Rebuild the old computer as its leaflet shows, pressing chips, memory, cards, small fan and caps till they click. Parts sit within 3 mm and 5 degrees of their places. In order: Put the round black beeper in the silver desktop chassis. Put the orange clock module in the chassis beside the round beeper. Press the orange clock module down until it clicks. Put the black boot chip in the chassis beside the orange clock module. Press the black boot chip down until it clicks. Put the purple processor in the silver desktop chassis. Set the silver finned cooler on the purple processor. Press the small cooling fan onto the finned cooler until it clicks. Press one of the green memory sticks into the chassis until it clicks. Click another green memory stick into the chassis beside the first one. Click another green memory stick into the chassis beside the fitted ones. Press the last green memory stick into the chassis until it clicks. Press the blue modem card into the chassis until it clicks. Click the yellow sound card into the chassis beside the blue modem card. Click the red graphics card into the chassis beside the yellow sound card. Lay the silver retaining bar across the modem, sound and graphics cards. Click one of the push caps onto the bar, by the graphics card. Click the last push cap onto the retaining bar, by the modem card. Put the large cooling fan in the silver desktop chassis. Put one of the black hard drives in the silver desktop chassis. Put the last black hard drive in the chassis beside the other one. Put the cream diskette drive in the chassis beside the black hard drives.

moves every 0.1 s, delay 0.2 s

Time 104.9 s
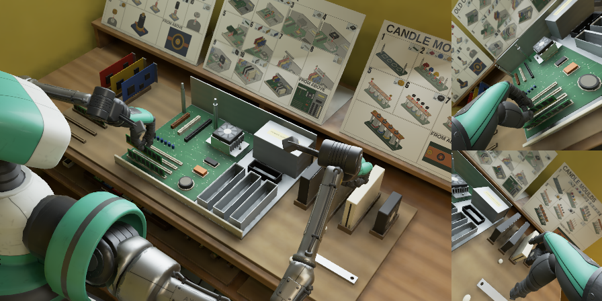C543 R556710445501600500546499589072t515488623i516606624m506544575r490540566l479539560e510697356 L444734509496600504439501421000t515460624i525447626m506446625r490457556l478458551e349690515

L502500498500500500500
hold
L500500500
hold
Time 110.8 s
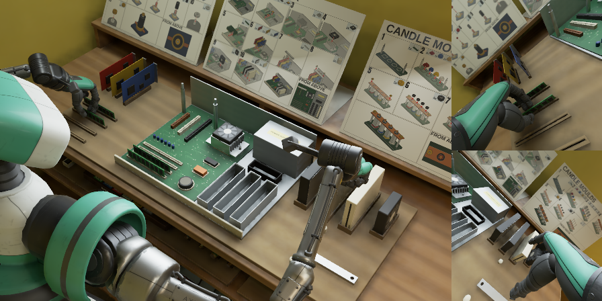C543 R556710445501600500546499589072t515488623i516606624m506544575r490540566l479539560e510697356 L396743557500600501439501421013t515467624i523440626m506440625r490460566l478461560e304693500

Lt500495500m500505500
L500500500t501496498i499504498m500502498
Lt501489496i498506497m499504497r500500497l501499498
Lt502483493i498509496m499507496
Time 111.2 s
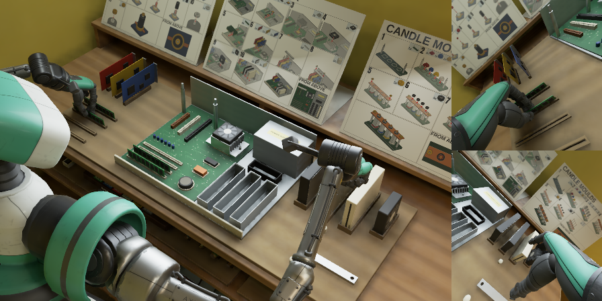C543 R556710445501600500546499589072t515488623i516606624m506544575r490540566l479539560e510697356 L396743557500600501439501421001t515463625i524446627m507446626r490460566l478461560e304693500

L500499500t502483493i498509496m499507496r500500497l501500497
L500497500t502483493i498510496m499508496r500500497l500500497
L501491500r500500497
L501484500r500500497l500500498
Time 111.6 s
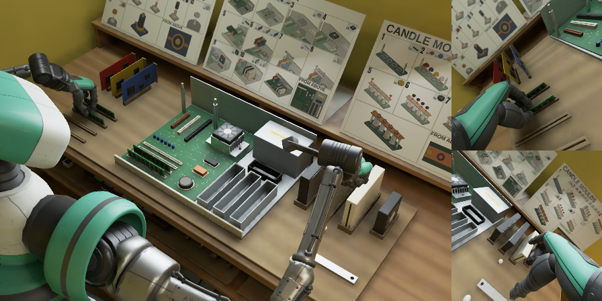C543 R556710445501600500546499589072t515488623i516606624m506544575r490540566l479539560e510697356 L396743557500600501439501421000t515461624i524447626m506447625r490460563l479460558e304693500

L508481493r500500497l501499498
L519483483
L530486473500500501500r500499497l500499498
L536489468501500502500e522496514
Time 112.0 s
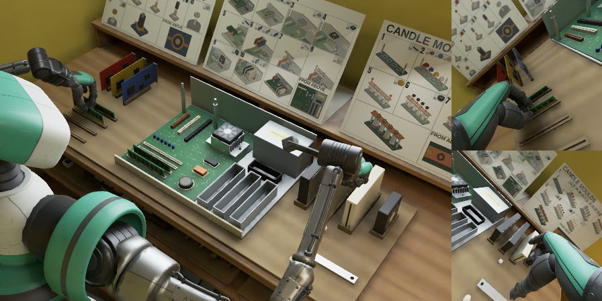C543 R556710445501600500546499589072t515488623i516606624m506544575r490540566l479539560e510697356 L397738557500600501439501421000t515461624i524447626m506447625r490460560l479460554e305692500

L539492466e525495515
L539494466r499499499l500499498
L539495466500500501500
L539495465
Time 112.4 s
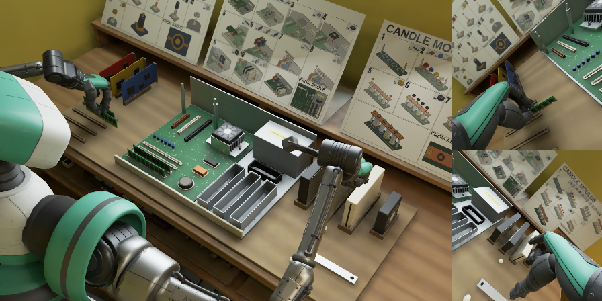C543 R556710445501600500546499589072t515488623i516606624m506544575r490540566l479539560e510697356 L411734545499600502439500421000t515461624i524447626m506447625r490459557l479459552e313691505

L540497465501500501500r500499499
L539499465e541496511
L539501465501500501500e543495509
L539502466e545497507
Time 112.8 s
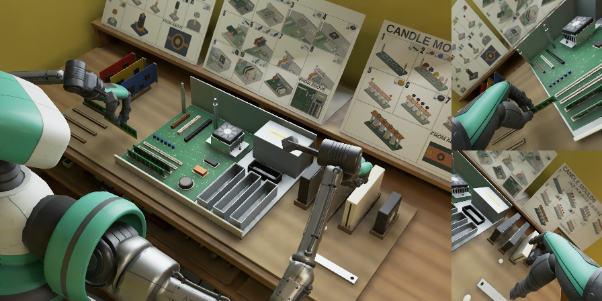C543 R556710445501600500546499589072t515488623i516606624m506544575r490540566l479539560e510697356 L427732531498600502439500421000t515461624i524447626m506447625r490458556l478458551e327691511

L536504468e544500504
L531505473500500501500
L523505480
L515505486
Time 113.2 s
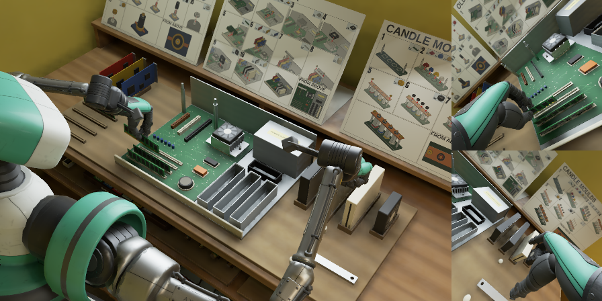C543 R556710445501600500546499589072t515488623i516606624m506544575r490540566l479539560e511697356 L442733518496600503439500421000t515461624i524447626m506447625r490458556l478458551e345690515

L508503491501501500500
L504501496
hold
L501500500
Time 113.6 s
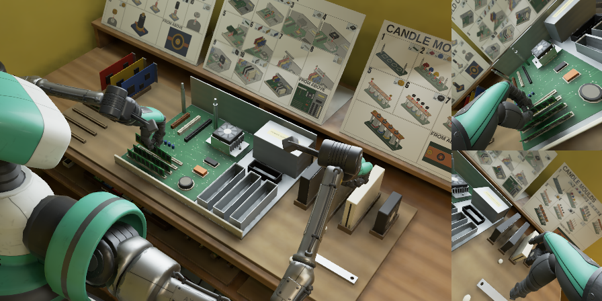C543 R556710445501600500546499589072t515488623i516606624m506544575r490540566l479539560e511697356 L449735512495600503439500421000t515461624i524447626m506447625r490458556l478458551e354690514

hold
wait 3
L499500500500499499500
L500501499502497498500t502484494i497511496m500508496r500499500
L500502499503496498500
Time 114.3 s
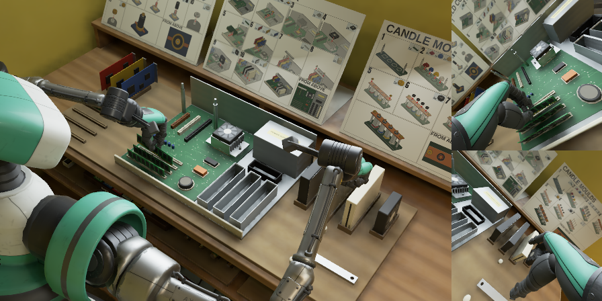C543 R556710445501600500546499589072t515488623i516606624m506544575r490540566l479539560e511697356 L450735511495600504438500421000t515461624i524447626m506447625r490458556l478458551e354690514

hold
L500502501501499499500
L501504501
L501505502
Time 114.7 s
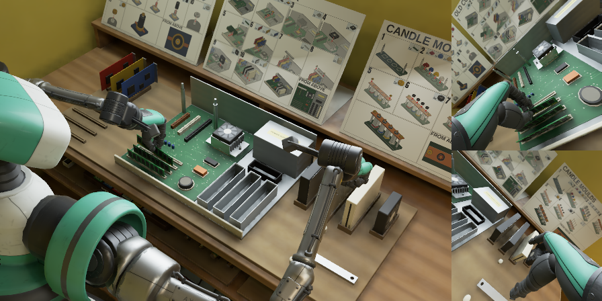C543 R556710445501600500546499589072t515488623i516606624m506544575r490540566l479539560e511697356 L450736511497600506442504419000t514461624i524448626m506447625r490457556l478458551e355691514

L501505501
L502504500
L503504498
L502503498
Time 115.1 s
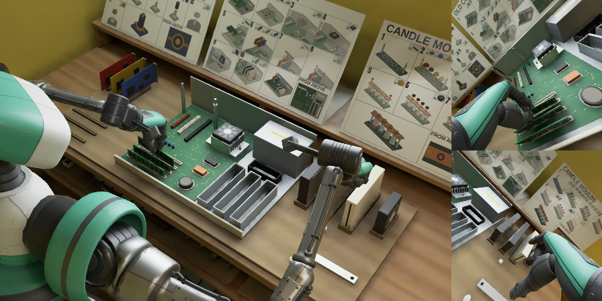C543 R556710445501600500546499589072t515488623i516606624m506544575r490540566l479539560e511697356 L451737512498600507442504419000t514461624i524448626m506447625r490457556l478458551e355692514

L500504499500499499500
L499505500499499499500
L498508500498500499500
L498510500498500499500
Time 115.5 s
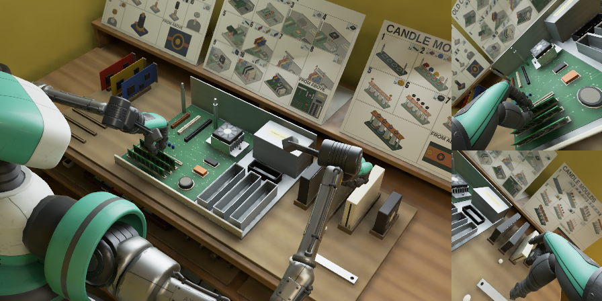C543 R556710445501600500546499589072t515488623i516606624m506544575r490540566l479539560e511697356 L452739511499600507442505419000t514461624i524448626m506446625r490457556l478458551e356693514

L498512500498500499500
L499511501498500498500
L498511500t504484494
L498511500t503483494i498509496
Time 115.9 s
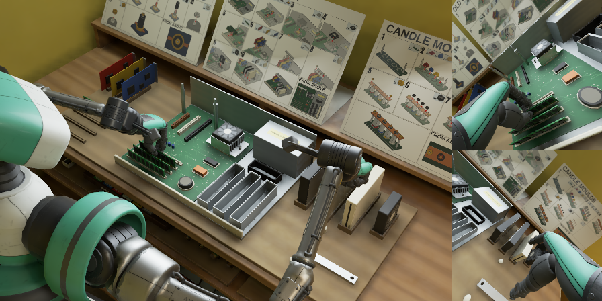C543 R556710445501600500546499589072t515488623i516606624m506544575r490540566l479539560e510697356 L451740511501600505443505418000t514461624i524448626m506447625r490457556l478458551e354694514

hold
hold
hold
L499501500e500496500
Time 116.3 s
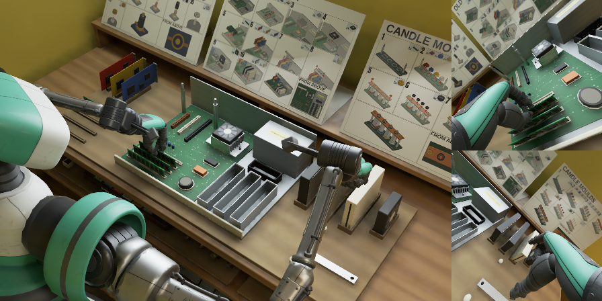C543 R556710445501600500546499589072t515488623i516606624m506544575r490540566l479539560e510697356 L451740511503600504443505418000t514461624i525448625m506447625r490457556l478458551e353695514

L499493500e500492500
L500488500
L500485500
L499489499
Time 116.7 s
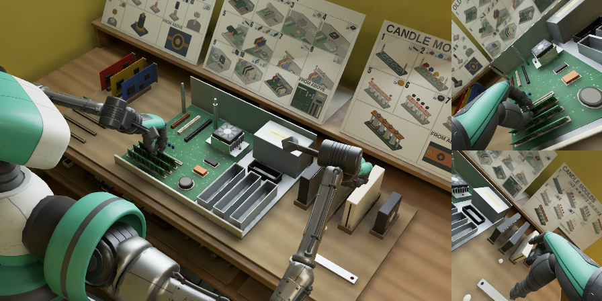C543 R556710445501600500546499589072t515488623i516606624m506544575r490540566l479539560e510697356 L451739511502600504443504418000t515461624i525448625m506447625r490457556l478458551e353693514

L499494500
hold
hold
hold
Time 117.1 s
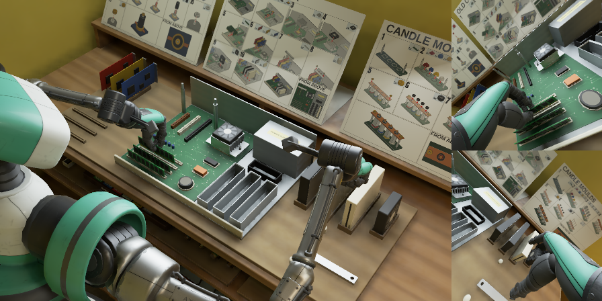C543 R556710445501600500546499589072t515488623i516606624m506544575r490540566l479539560e510697356 L451735511502600504442504418000t515461624i525448625m506447625r490457556l478458551e353691514

hold
hold
L500500499501500501500
L499501498504498504500
L499502498506498505500
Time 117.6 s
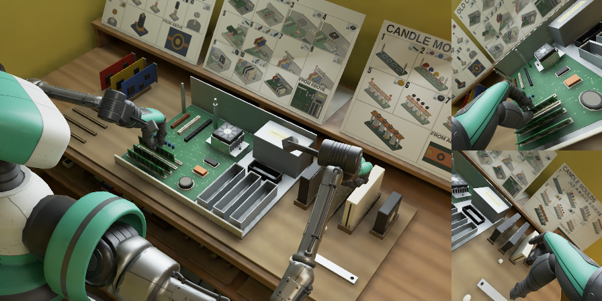C543 R556710445501600500546499589072t515488623i516606624m506544575r490540566l479539560e510697356 L451735511502600504442504418000t515461624i525448625m506447625r490457556l478458551e353691514

L499502498505498505500
L499503499503499503500
L500503500
L501505502
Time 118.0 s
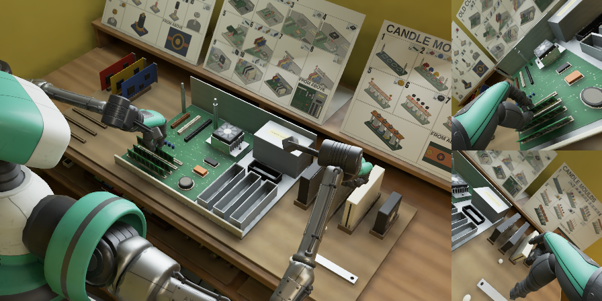C543 R556710445501600500546499589072t515488623i516606624m506544575r490540566l479539560e510697356 L450736511496599510444506417000t515461624i525448625m506447625r490457556l478458551e357690514

L502505502
L502505500
L502503498
L502503497
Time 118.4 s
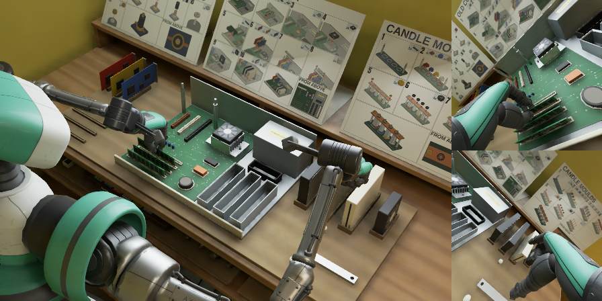C543 R556710445501600500546499589072t515488623i516606624m506544575r490540566l479539560e510697356 L451738512495599510444506417000t515461624i525448625m506447625r490457556l478458551e358691514

L501504498500500499500
L499506500499500499500i497508497
L499507500498500498500
L499507500498500498500
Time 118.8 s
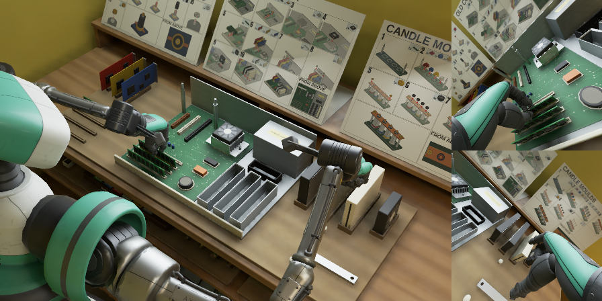C543 R556710445501600500546499589072t515488623i516606624m506544575r490540566l479539560e510697356 L451739511496599511445506417000t514461624i525448625m506447625r490457556l478458551e358692514

L499508499498500498500
L499510499
L500511499498500499500
hold
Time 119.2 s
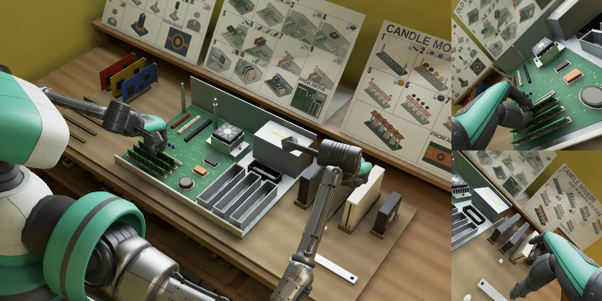C543 R556710445501600500546499589072t515488623i516606624m506544575r490540566l479539560e510697356 L451740511499600509445507417000t513461624i524448626m506447625r490457556l478458551e356693514

hold
L499507499
hold
L499506500t502488496i498506498m499505498
L500502500t501497499i499502499m500502499
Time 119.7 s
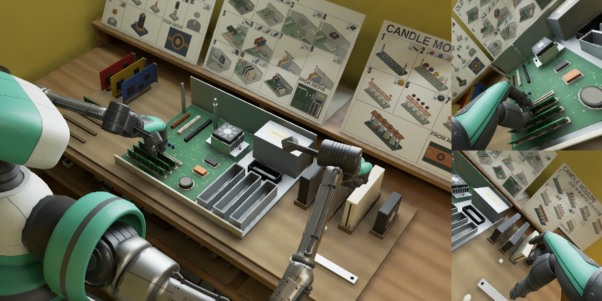C543 R556710445501600500546499589072t515488623i516606624m506544575r490540566l479539560e510697356 L451741511500600508445507417000t514461624i524448626m506447625r490457556l478458551e356694514

L500498501t500501500i500499500m500499500
L500497501t500501500i500499500e501495500
Lt500502500i500498500m500498500
L500498500
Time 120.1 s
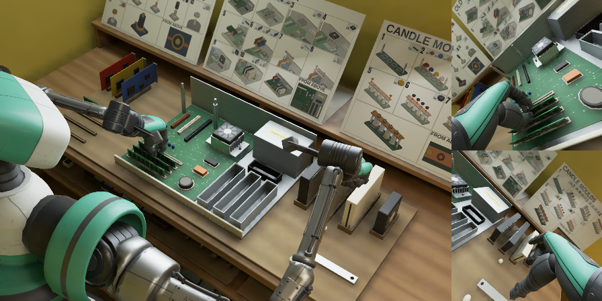C543 R556710445501600500546499589072t515488623i516606624m506544575r490540566l479539560e510697356 L451741511500600507445506417001t513462624i524447626m506446625r490457556l478458551e356694514

L500496500
L499489500
L495481503
L484477511500499500500i500497500r500501502l500501501
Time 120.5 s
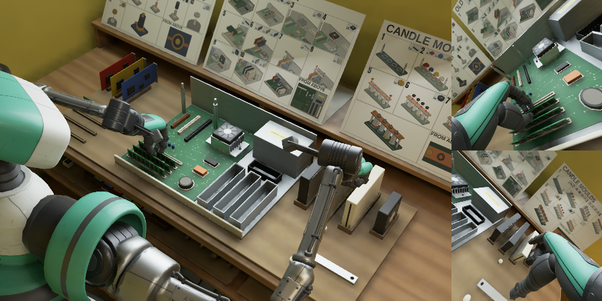C543 R556710445501600500546499589072t515488623i516606624m506544575r490540566l479539560e510697356 L451739512500600507445506417005t513464624i524445626m506444625r490457556l478458551e356692514

L471475519499499500500t501499500m500499500r500500504l500502505
L461477525499498500500r500501505l500501504e457490500
L457478527499498500500t501502500i500496499m500496500r500503505l501502504e453490497
L456479529498498500500t501505500i499495499m500494500r500503504l501501504e452493494
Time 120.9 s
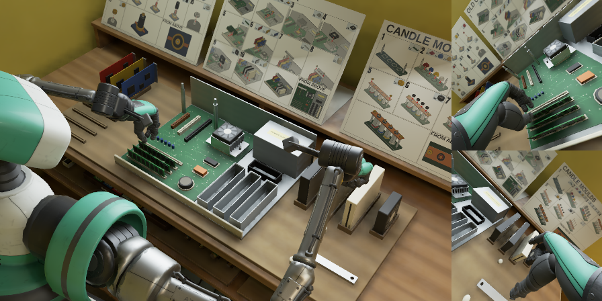C543 R556710445501600500546499589072t515488623i516606624m506544575r490540566l479539560e510697356 L443730517500600507446505416006t514464624i524443626m506444625r490457559l478460554e349690515

L455480529t501505500i500495500r500502503l501501504e453496491
L455482529498498500500r500500502e454497488
L455482529r500500502e456497485
L454481530498498500500l500500501
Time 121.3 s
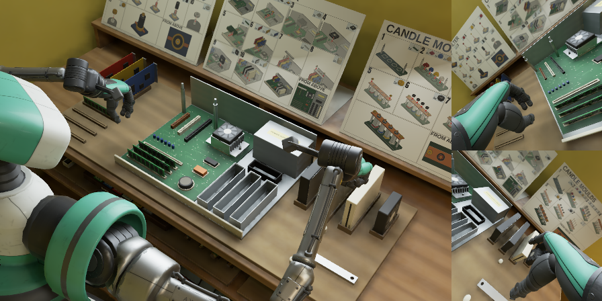C543 R556710445501600500546499589072t515488623i516606624m506544575r490540566l479539560e511697356 L425722528500600505448504415015t515468624i524438625m506438625r490461564l479461558e330687512

L454483529r500499501
L454484530499498500500
L455485530499498500500
L454485530498497500500
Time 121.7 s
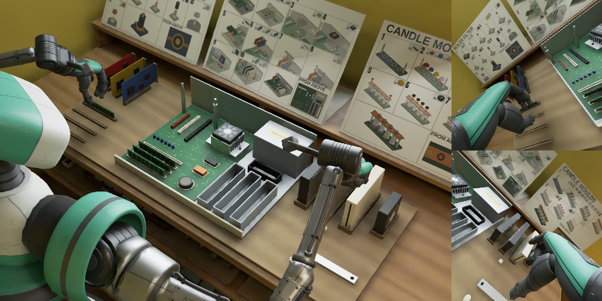C543 R556710445501600500546499589072t515488623i516606624m506544575r490540566l479539560e510697356 L409716538500600503450503414016t515469624i524437625m506437625r490460566l479461559e313686505

L456486528
L463491523499498500500
L474495517
L486499509
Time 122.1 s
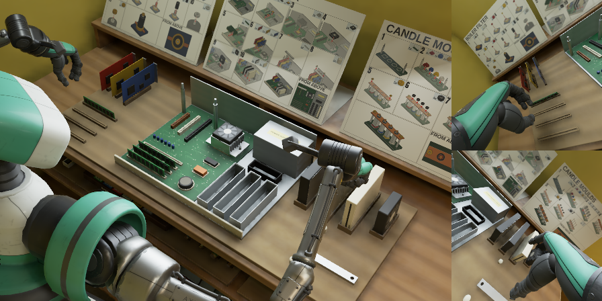C543 R556710445501600500546499589072t515488623i516606624m506544575r490540566l479539560e510697356 L391710550501600501452501412016t515469624i524437625m506437625r490459566l479461560e302686498

hold
L500500500
hold
hold
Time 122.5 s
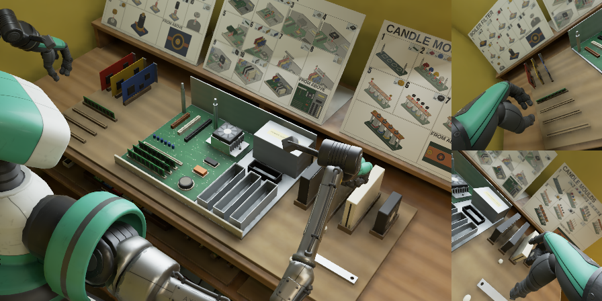C543 R556710445501600500546499589072t515488623i516606624m506544575r490540566l479539560e510697356 L383709554501600501453501412016t515469624i524437625m506437625r490459566l479461560e299687495

hold
B500501498
B503506487
B507515469
B512523453
L498502504499500500500 B513526447
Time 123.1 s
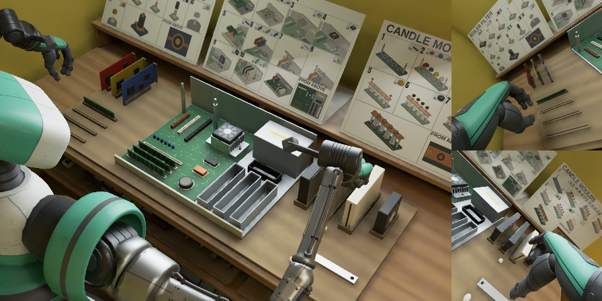C543 R556710445501600500547499588072t515488623i516606624m506544575r490540566l479539560e509697355 L384709554500600501453501412016t515469624i524437625m506437625r490459566l479461560e299687497

B512523452
B508516467
R502501497500500501500
hold
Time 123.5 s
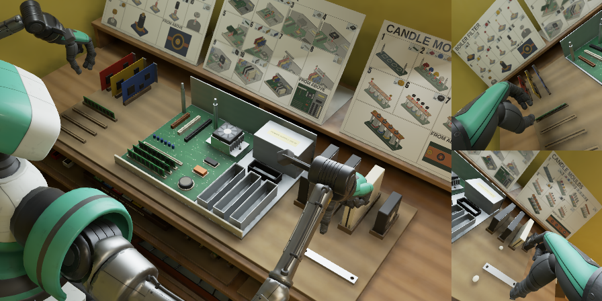C543 R554710432501600500557499582072t515488623i516606624m506544575r490540566l479539560e496697348 L397709563501600500442500418016t515469624i524437625m506437625r490459566l479461560e307687517

hold
hold
hold
hold
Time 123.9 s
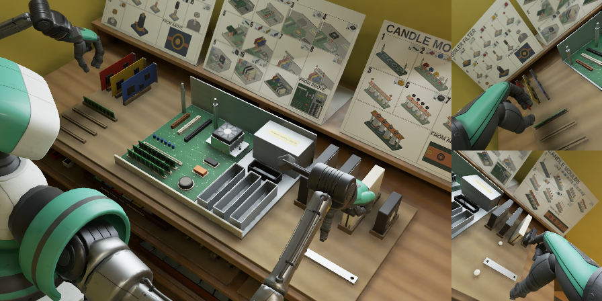C543 R554710427500600500561500579072t515488623i516606624m506544575r490540566l479539560e494696347 L403708564500600500439501421016t515469624i524437625m506437625r490459566l479461560e309687521

hold
hold
hold
hold
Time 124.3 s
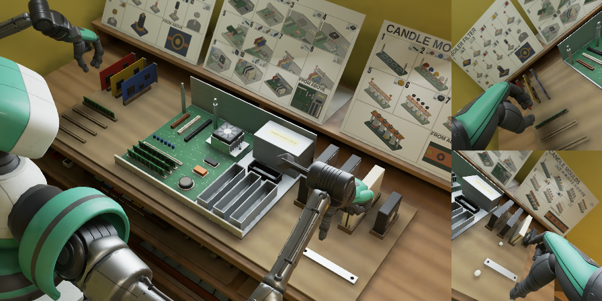C543 R554710428500600500561500580072t515488623i516606624m506544575r490540566l479539560e494696347 L402709565501600500439500421016t515469624i524437625m506437625r490459566l479461560e309687521

L500510501
L500522501
L500536501
L500544501
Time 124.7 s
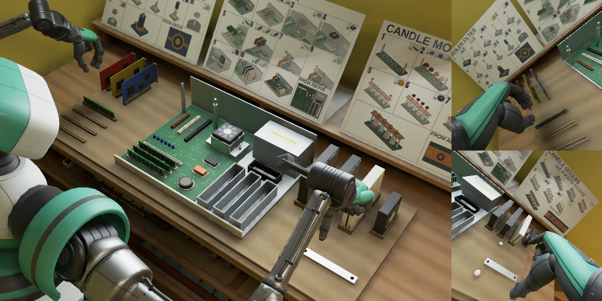C543 R554710428500600500561500580072t515488623i516606624m506544575r490540566l479539560e494696347 L402710565501600500439501421016t515469624i524437625m506437625r490459566l479461560e309687521

L499545500
L499540500
L500529500
L500519500
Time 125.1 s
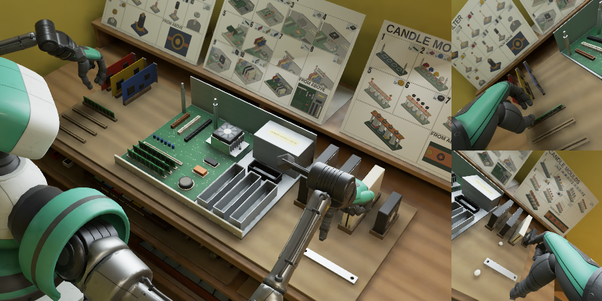C543 R554710428500600500561500580072t515488623i516606624m506544575r490540566l479539560e494696347 L402726565500600500439500421016t515469624i524437625m506437625r490459566l479461560e306690519

L500510500
L500505500
hold
hold
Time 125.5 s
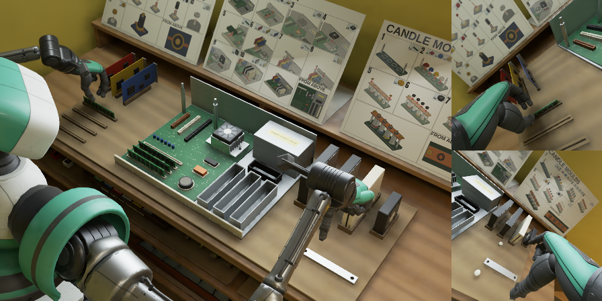C543 R554710428500600500561500580072t515488623i516606624m506544575r490540566l479539560e494696347 L402735565500600500439500421016t515469624i524437625m506437625r490459566l479461560e306692519

hold
L500508500
L500517500
L499519500
L499514500
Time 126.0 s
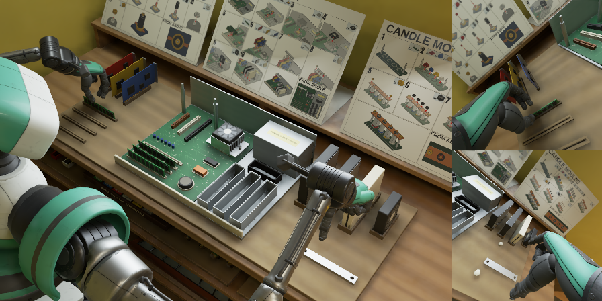C543 R554710428500600500561500580072t515488623i516606624m506544575r490540566l479539560e494696347 L402736565501600500439501421016t515469624i524437625m506437625r490459566l479461560e306692519

L499509500
L500504500
hold
L500500500
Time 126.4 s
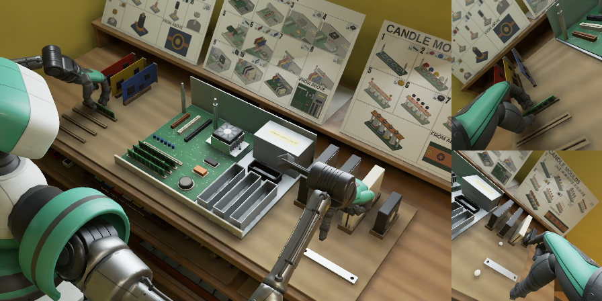C543 R554710428500600500561500580072t515488623i516606624m506544575r490540566l479539560e494696347 L402743565500600500439500421016t515469624i524437625m506437625r490459566l479461560e306693519

L500500500
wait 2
R500503500t500511502i499495502 Lt500496500i500505500m500504500
R500507500t500516501i499489501
R499511500t500515498i500489501 Lt500496500i499505500m500504500
R499514500t500511493i500488497 Lt500496500i499506500m500504500
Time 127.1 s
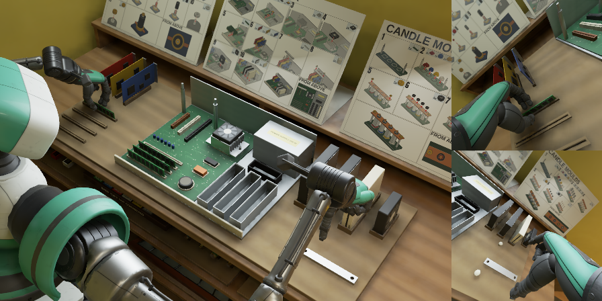C543 R554710428500600500561500580069t515490623i515604624m506544575r490540566l479539560e494697347 L402743565500600500439500421015t515468624i524438625m506438625r490459566l479461560e306693519

R500516500t500510486i500488489 Lt500496500i500505500m500504500
R500518500t501510485i501486483 Lt500496500i500506500m500504500
R500518500t501510489i501490486 Lt500498500m500504500
R500518501t501511495i501490493 Lt500501500i500501499m500505500
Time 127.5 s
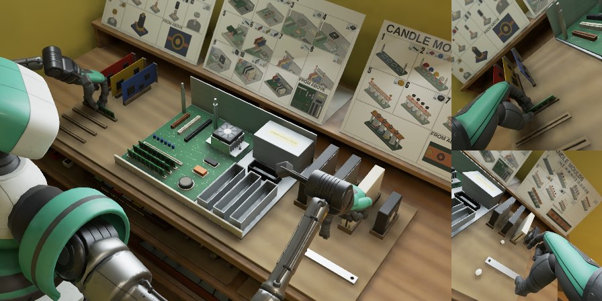C543 R554715428500600500561500580044t515507620i515589624m506544575r490540566l479539560e493699346 L402743565500600500439500421005t515464624i524444626m506443625r490459566l479461560e306693519

R500518501t499500500i499501501 Lt500495498i499504498m500501499
R499519500t500505499i501496499m500500498r500501498l500500499 Lt501487496i498506498m499502498r500500498l500499498
R499518500t501502499i501496499m500500499r500501500l500499500 L500498500t502481493i498509497m499505496r500500497l501500497
R500518500i500499499 L500494501l501500497
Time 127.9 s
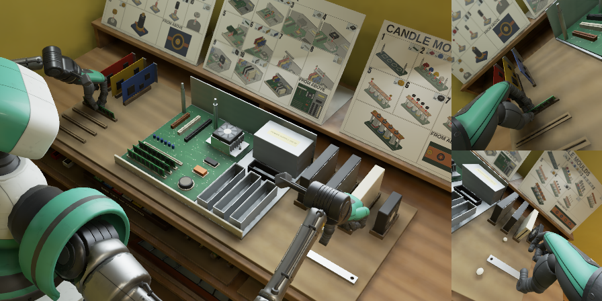C543 R554723428500600500561500580023t516521607i516574609m506544575r490540566l479539560e491701345 L402743565500600500439501421001t515464625i524447626m507447625r490459566l479461560e306693519

R500518500t500502500i500498500m500500501r500500501 L501487501i498511496m500507497r500500497l501499497
R500518500t499498500 L504482498r500500497l501500497
R499518500t500502499i501493498m500500498r500500498l500501498 L513482487l500500498
R500518500t500499500i500499500m499500500r500499500l500501500 L524485475501500501500i496509496m499508496r500500497l500500498e515496510
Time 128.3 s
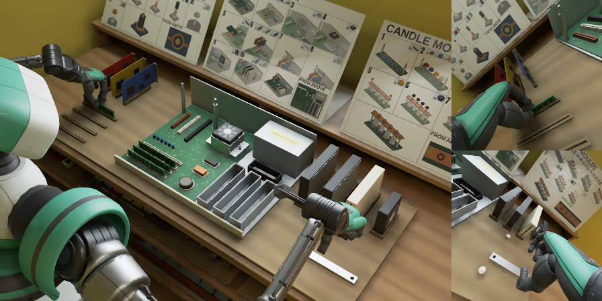C543 R554731428500600500561500579020t517523606i517573608m506544574r490541566l479539560e490704344 L402741566500600500439501421000t515461624i525447626m506446625r490460562l479461556e306693519

R500516500t501504499i501497499m500500499r500500499l500500499 L532489467
R500513500t500500501i499502501m500500501r500500501l501500501 L536490464r500499497l500499498
R500509500i500501500e499497498 L537493463500501501500
R500506500m500500501e500497499 L537494463501501501500
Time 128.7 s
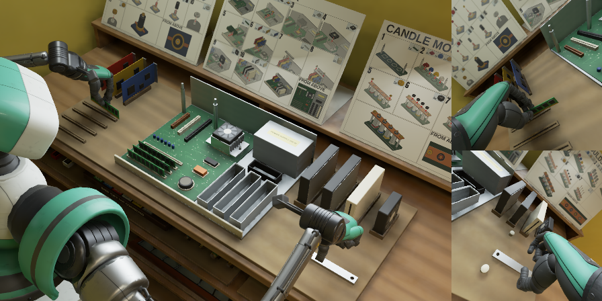C543 R553738428500600500561500580018t517523606i517569607m506544573r490540565l478539559e489706343 L411735558500600501439501421000t515461624i524448626m506446625r491460559l479460553e311692522

Ri500501500 L537495463501500501500r499499499l500499499
R500500500 L537497462
L537498462500500501500e546498510
L537499463501500501500r500499499l500499499e549497507
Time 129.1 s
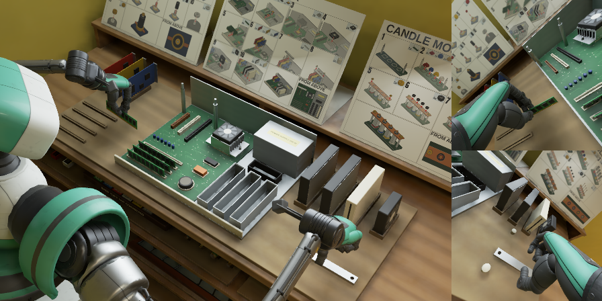C543 R553741428500600500561500580018t517524607i517570607m506544574r490540566l479539559e488705343 L426732543499600502439501421000t515461624i523448626m506446625r490459557l479459552e326693529

L537501463501500501500e551498504
L536504463e549501501
L531505468
L525505474501500500500
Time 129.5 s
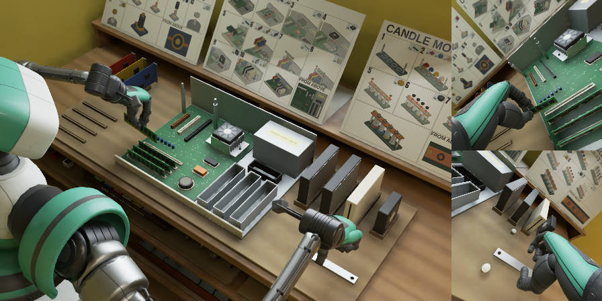C543 R553740428500600500561500580018t517524607i517570607m506544574r490540566l479539559e488705343 L441732528497600503439501421000t515461624i523448626m506446625r490458556l478458551e345692532

L518505482
L512504488
L506502493
L502501497
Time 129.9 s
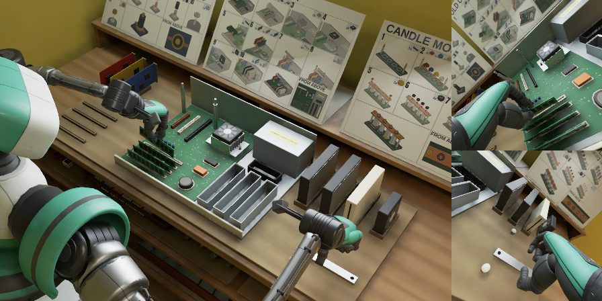C543 R554741428500600500561500579018t517524607i517570607m506544574r490540566l479539559e488705343 L451734518497600504439501421000t515461624i523448626m506446625r490457556l478458551e360693531

hold
L500500500
hold
hold
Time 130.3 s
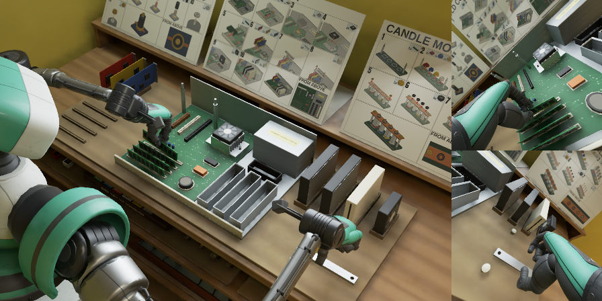C543 R553741428500600500561500580018t517524607i517570607m506544574r490540566l479539559e488705343 L453735515497600504439501421000t515461624i523448626m506446625r490457556l478458551e362694531

L500499500500500501500
hold
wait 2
L499500500501500499500
L499501499502498498500
